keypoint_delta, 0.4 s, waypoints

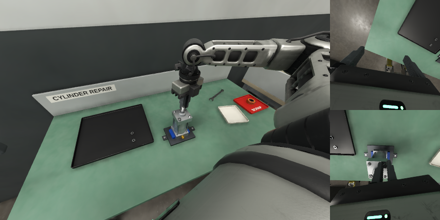R 81 316 344, 0 100 0, 81 0 58, 12. L -409 224 77, 0 100 0, 84 0 54, 110. Base. Head -33 45. Camera 477, 0 71 71, 100 0 0

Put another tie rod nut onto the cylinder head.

R502501501506500513492499488 L500500500 E501500
